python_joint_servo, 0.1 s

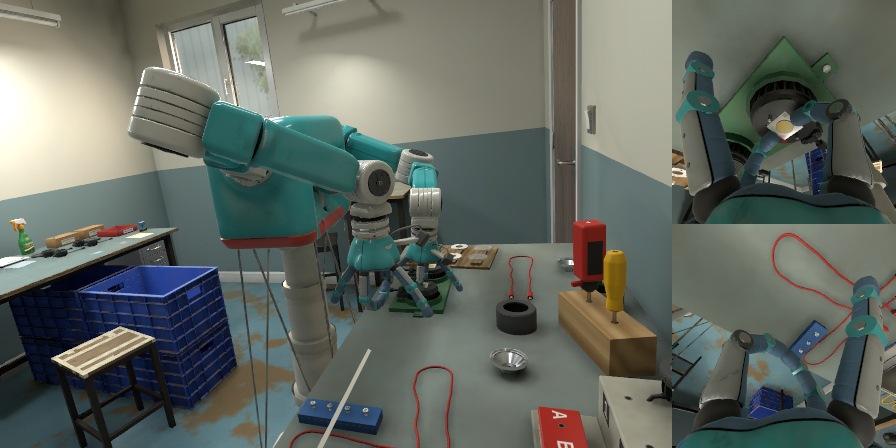R joints 76 98 -95 131 -93 64 -27, 310 -404 151, -1 -1 -100, -27 -96 1, 0, tips 0 -6 111, 86 0 116, 0 5 110, -86 0 116. L joints 72 1 -79 72 -104 88 -9, 345 -68 49, -11 10 -99, -8 -99 -9, 23, tips 0 18 111, 87 0 115, 0 -18 112, -86 0 116. Torso joints 515. Base. Camera 462 -1033 453, -31 93 -23, 95 28 -13
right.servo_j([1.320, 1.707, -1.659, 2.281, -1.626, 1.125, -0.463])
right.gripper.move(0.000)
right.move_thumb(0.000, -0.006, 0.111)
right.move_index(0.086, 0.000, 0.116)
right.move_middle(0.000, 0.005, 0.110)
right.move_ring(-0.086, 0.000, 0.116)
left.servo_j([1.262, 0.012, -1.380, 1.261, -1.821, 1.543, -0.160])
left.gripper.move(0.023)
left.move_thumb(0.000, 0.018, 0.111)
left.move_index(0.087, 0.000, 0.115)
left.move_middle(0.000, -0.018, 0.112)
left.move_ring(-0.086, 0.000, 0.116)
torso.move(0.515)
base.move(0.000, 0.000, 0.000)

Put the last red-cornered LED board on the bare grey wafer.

right.servo_j([1.320, 1.707, -1.659, 2.281, -1.625, 1.125, -0.464])
right.gripper.move(0.001)
right.move_thumb(0.000, -0.004, 0.110)
right.move_index(0.086, 0.000, 0.117)
right.move_middle(0.000, 0.002, 0.109)
left.servo_j([1.262, 0.011, -1.380, 1.258, -1.821, 1.543, -0.161])
left.move_thumb(0.000, 0.019, 0.111)
left.move_index(0.087, 0.000, 0.116)
left.move_middle(0.000, -0.019, 0.112)
